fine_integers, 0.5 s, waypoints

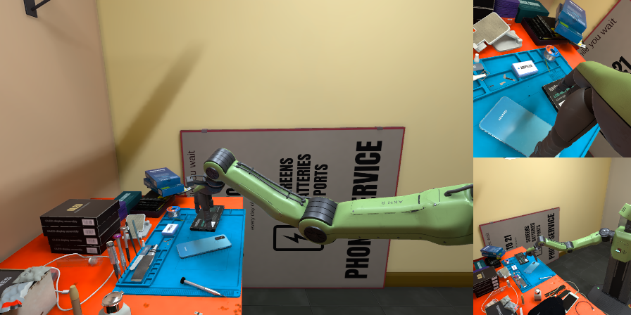R 578 -603 105, 3 0 -100, 31 -95 1, 72, tips 15 -12 123, 15 106 124, 6 44 74, -10 40 66. Camera 561 182 491, -11 -96 -25, -99 12 -2
57841,-60310,10489,31027,4890,510,7169,1528,-1206,12307,1490,10572,12364,610,4355,7438,-1011,4030,6630

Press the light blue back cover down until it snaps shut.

done
